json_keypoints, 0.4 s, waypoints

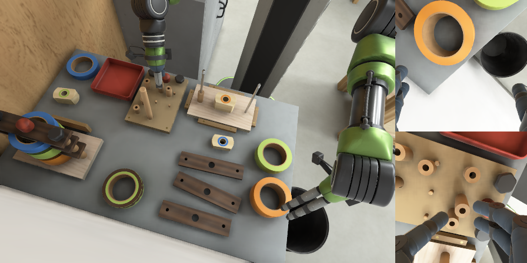R 484 -201 912, -3 -3 -100, -74 -67 4, 31, tips 0 -25 145, 12 23 147, -12 23 147. L 567 368 948, 17 -1 -98, -84 51 -16, 126, tips 0 75 145, 12 -74 147, -12 -74 147. Base. Camera 820 149 1521, -38 -20 -91, -58 82 6
{"right": {"points": [488.2, -197.3, 1032.2, 503.0, -183.9, 911.2, 465.2, -217.7, 913.4], "thumb": [0.0, -24.7, 145.5], "index": [11.5, 23.2, 146.6], "middle": [-11.5, 23.2, 146.6]}, "left": {"points": [546.2, 369.7, 1066.2, 505.4, 405.6, 936.7, 628.6, 330.5, 959.4], "thumb": [0.0, 75.2, 145.4], "index": [11.5, -74.1, 146.5], "middle": [-11.5, -74.1, 146.5]}, "base": [0.0, 0.0, 0.000]}

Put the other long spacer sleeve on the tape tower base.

{"right": {"points": [487.5, -196.5, 1005.5, 502.5, -183.8, 884.4, 464.9, -217.5, 886.8], "thumb": [0.0, -24.8, 145.4], "index": [11.5, 22.8, 146.9], "middle": [-11.5, 22.6, 146.2]}, "left": {"points": [546.4, 369.5, 1066.3, 505.4, 405.5, 936.8, 628.7, 330.4, 959.4]}}
